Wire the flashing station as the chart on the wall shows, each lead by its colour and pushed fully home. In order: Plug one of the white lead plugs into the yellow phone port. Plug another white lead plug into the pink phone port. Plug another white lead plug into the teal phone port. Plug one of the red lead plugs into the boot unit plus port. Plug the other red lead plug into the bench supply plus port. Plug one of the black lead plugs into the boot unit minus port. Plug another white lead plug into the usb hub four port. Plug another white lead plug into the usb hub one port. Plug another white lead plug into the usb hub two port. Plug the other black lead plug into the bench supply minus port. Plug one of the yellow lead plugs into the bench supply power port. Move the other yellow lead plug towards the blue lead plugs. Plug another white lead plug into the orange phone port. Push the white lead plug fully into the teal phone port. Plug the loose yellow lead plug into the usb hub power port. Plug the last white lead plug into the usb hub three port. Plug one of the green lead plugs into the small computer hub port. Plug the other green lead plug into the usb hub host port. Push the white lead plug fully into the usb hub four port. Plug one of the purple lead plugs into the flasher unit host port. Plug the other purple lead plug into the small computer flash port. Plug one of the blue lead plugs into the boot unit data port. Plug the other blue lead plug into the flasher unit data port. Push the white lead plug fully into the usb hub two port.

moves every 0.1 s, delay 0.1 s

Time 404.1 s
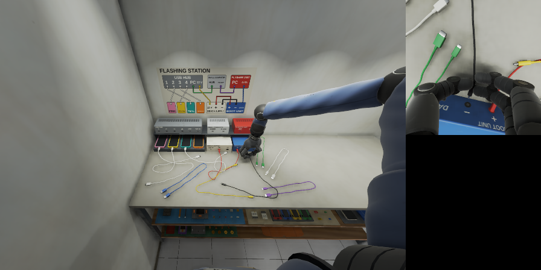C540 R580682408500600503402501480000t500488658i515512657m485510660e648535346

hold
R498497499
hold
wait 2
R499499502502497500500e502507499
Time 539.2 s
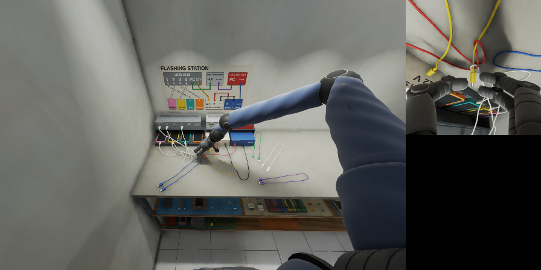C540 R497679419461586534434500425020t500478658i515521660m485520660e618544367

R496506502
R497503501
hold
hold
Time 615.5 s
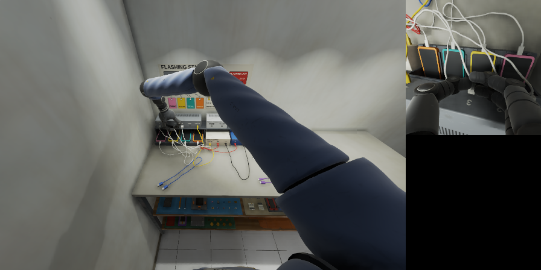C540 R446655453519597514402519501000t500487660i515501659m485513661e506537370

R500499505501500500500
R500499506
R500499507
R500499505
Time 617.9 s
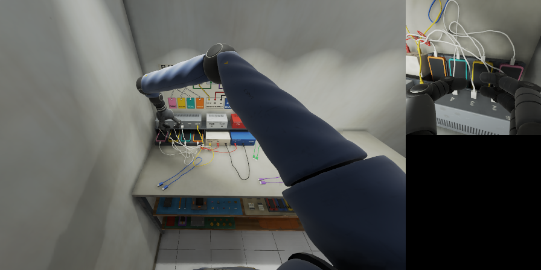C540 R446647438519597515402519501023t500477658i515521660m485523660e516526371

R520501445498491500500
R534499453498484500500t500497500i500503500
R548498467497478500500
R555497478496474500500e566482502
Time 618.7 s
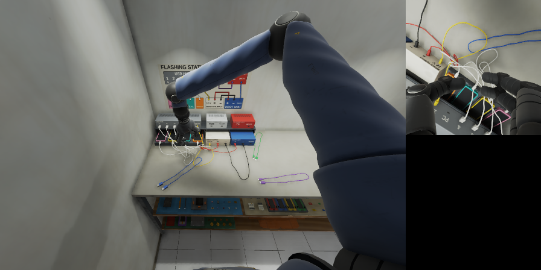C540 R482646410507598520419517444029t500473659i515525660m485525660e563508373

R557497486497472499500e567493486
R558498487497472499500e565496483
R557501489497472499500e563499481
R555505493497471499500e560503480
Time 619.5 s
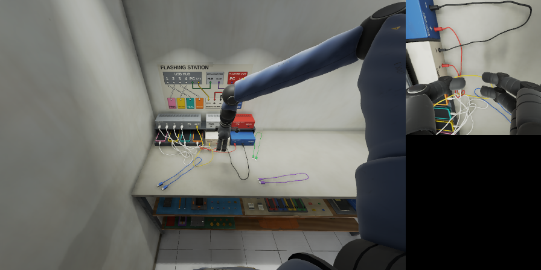C540 R531651403494599513494512401029t500473659i515525660m485525660e617505358

R553513501499470498500e537508480
R552513501499471498500e543523480
R552513501500470498500e553543477
R553514501500469497500e553553476
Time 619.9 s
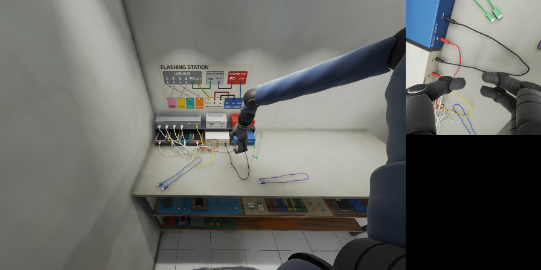C540 R555657404492599508539510409029t500473659i515525660m485525660e635510349

R554516503500470497500e546555476
R552518504500471497500e539552476
R548520507500473497500e528543481
R544522510501476497500e517531487
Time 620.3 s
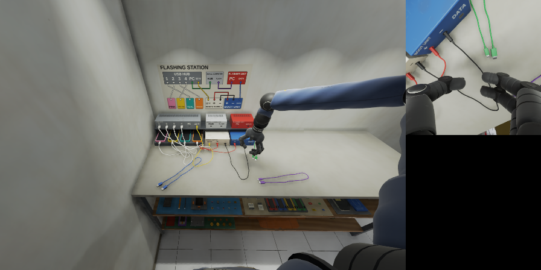C540 R578665406493600504576508435029t500473659i515525660m485525660e656532338

R537521511501480498500e510519492
R529519511501485499500
R521514509501490499500
R514510506501493499500
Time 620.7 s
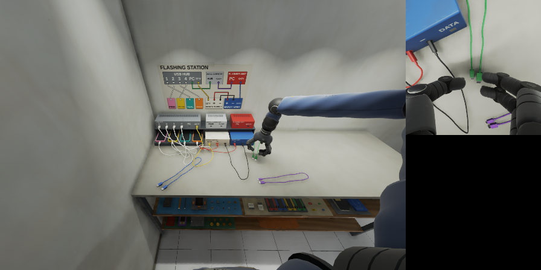C540 R594675411493600502591507458029t500473659i515525660m485525660e661542333

R507504502501496499500
hold
hold
R499498499
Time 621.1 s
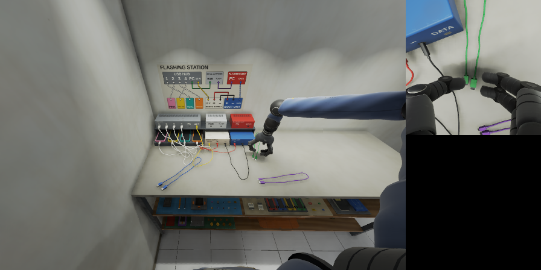C540 R597677412494600502593506463029t500473659i515525660m485525660e661543333

hold
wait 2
R498498500
hold
R499498499
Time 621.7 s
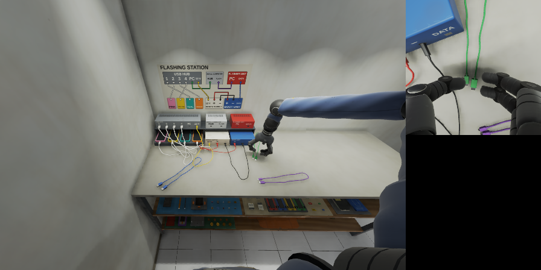C540 R597677413494600503593506463029t500473659i515525660m485525660e661543334

hold
hold
R498503493500502500500t500502500
R496509487500504501500t500504499i500498499m500498499
R496513485501505501500t500503500i500497500m500497500
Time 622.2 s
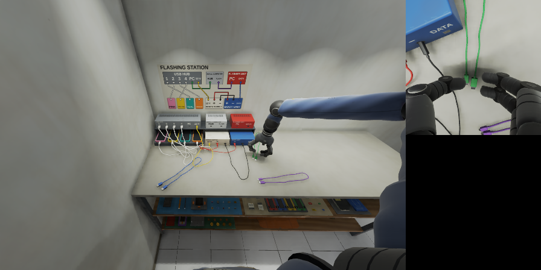C540 R596679411494600502592506461028t500474659i515525660m485525660e662543333

R496514488501504501500t500501500i500499500m500499500
R497513492t500502499i500498499m500499499
R499510497500501500500t500501500i500498500m500498500
R499505499t500500499i500499500m500499500
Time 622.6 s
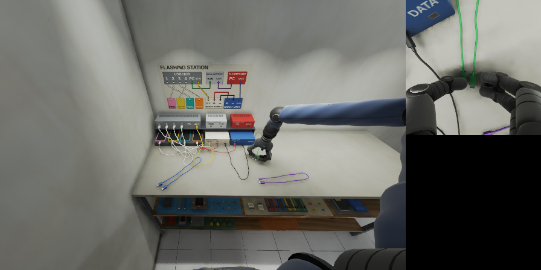C540 R595685407493600503590508457023t500477658i515523659m485523659e663547332

Rt500501499i500498500m500498500
Rt500499500i500500501m500500501
Rt500501500i500499500m500499500
Rt500503499i500497499m500498499
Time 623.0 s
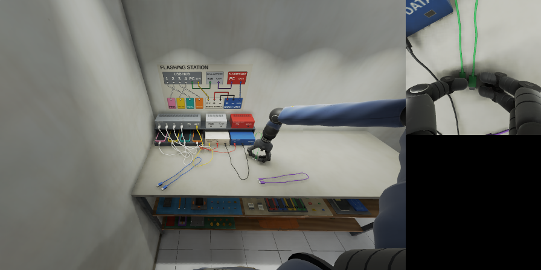C540 R595686407493600503590508457021t500478657i515521660m485521660e663548332

Rt500504501i500495500m500495500
hold
Rt500503502i500496501m500496501
Rt500503501i500495501m500496501
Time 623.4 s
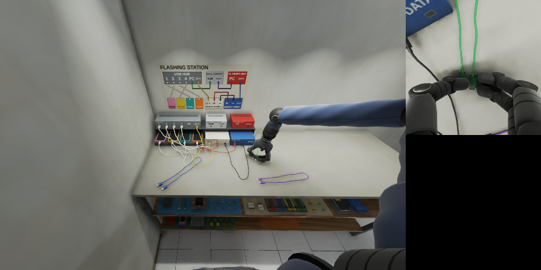C540 R595686407493600503590508457013t500481658i515517660m485517660e663548332

Rt500503500i500495500m500495500
Rt500503500i500495500m500495500
Rt500499500i500499499m500499500
Rt500501498i500497498m500498498
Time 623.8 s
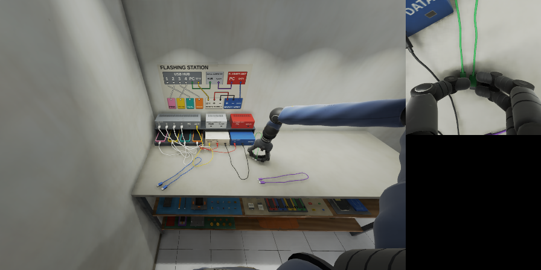C540 R595686407493600503590508457008t500483659i515514661m485514661e663548332

Rt500504497i500496497m500497497
Rm500497498
hold
Rt500505498i500496498
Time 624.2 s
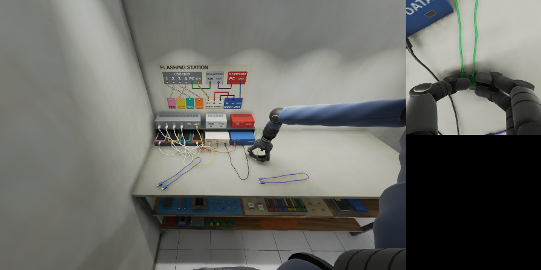C540 R595686407493600503590508457008t500483658i515514660m485514660e663548332

hold
hold
R499497493500503499500
R499496487500507499500
R500495481499511498500e508509491
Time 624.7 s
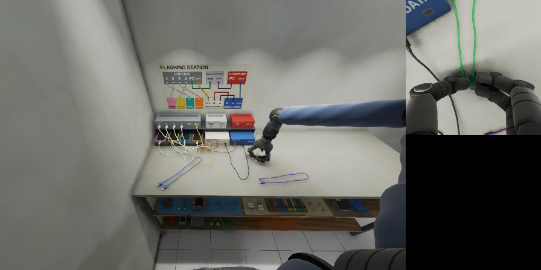C540 R595686405494600504588507454008t500483659i515514660m485514660e663548331

R500496476498513497500e507510492
R499499476498513497500
R499501478498512497500
R499501483498509498500
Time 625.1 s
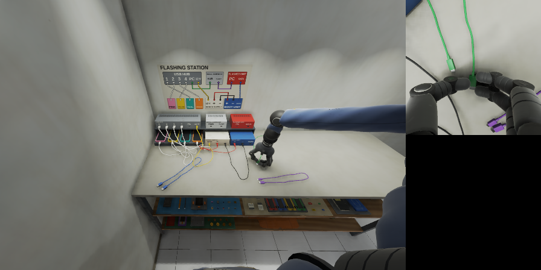C540 R595686396498600502578503438008t500483659i515514660m485514660e667550328

R499501489498506499500t500504498i500497498
R499501494t500501500i500499500m500499500
Rt500499500i500501500m500501500
Rt500497500i500502500m500502500
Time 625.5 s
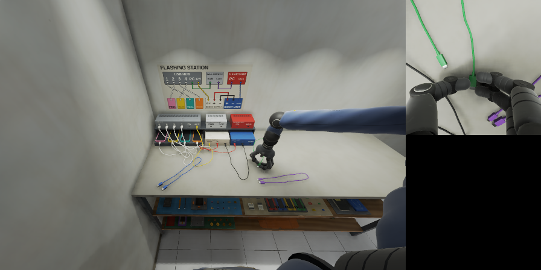C540 R596686392499600500573501432008t500483659i515514661m485514660e667551327

Rt500496500i500504500m500504500
Rt500494500i500508500m500507500
Rt500496500m500506500
hold
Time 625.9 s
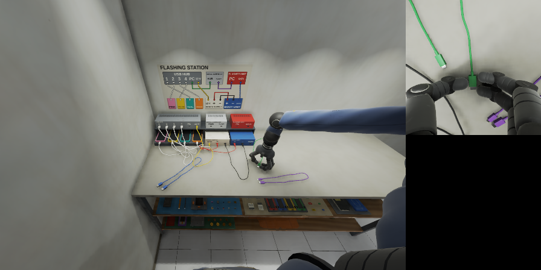C540 R596687392500600500573500432019t500478659i515520661m485519660e667551327

R499498499
Rm500501500
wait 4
R501498501500498499500
R502498503500495499500t500501500i500499500
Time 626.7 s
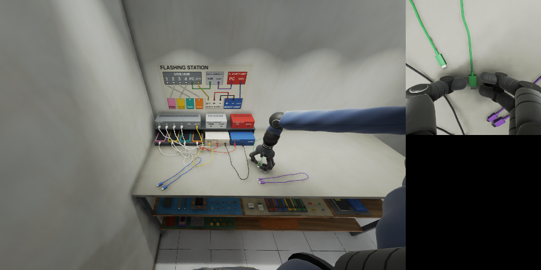C540 R596687392500600500574500432023t500476659i515522661m485522660e667551327

R502498504500494500500
R503498503500494500500
R503498503501494500500
R503498503501494500500
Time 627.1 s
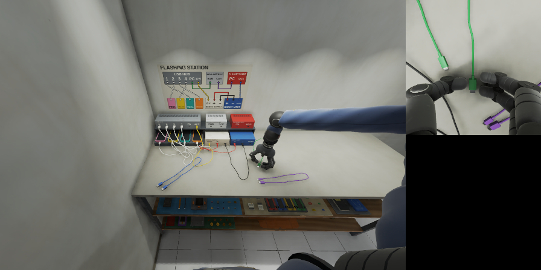C540 R597686394500600500579500439022t500477659i515522661m485522660e666551328

R503498503500494500500
R502498503500495500500
R500499502500497500500
hold
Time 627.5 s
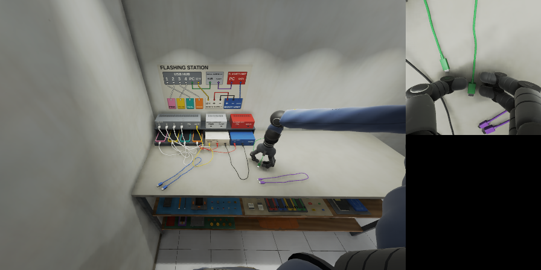C540 R598686395500600500584500446022t500477659i515522661m485522660e667551328

R499500499
hold
R500500499
hold
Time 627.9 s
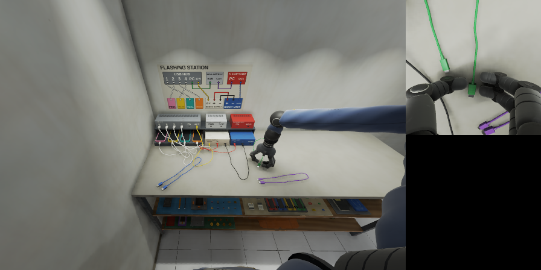C540 R598687396500600500584500446022t500477659i515522661m485522660e666551328

R499500499
hold
R499500499
hold
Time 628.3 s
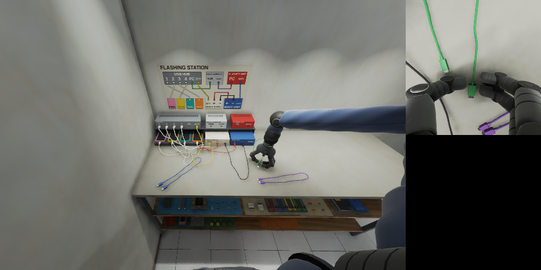C540 R598688396500600500584500446022t500477659i515521660m485522660e666551328

R499498499
hold
hold
hold
Ri500500499
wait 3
R498498498t500501500i500499501m500498500
Rt500505500i500496501m500495500
Ri500495500m500495500
Rt500504500i500495500m500495500
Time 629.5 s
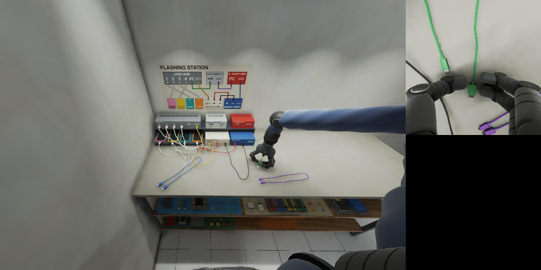C540 R598687395500600500584500446019t500479659i515520660m485520660e666551328

Rt500503500i500495500m500495500
Rt500503500i500495500m500495500
Rt500500499i500495500m500498500
R499499499t500498500i500495500m500500499
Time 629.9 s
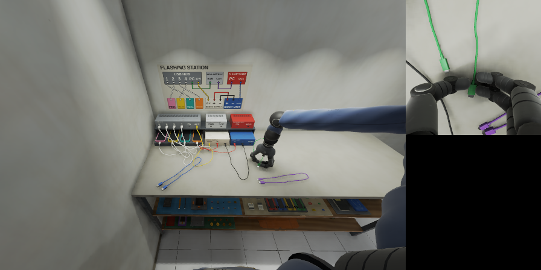C540 R598687395500600500584500446009t500483659i515514660m485515661e666551328

Ri500495500
Rt500501499i500500499m500498499
Rt500504498i500499498m500496499
hold
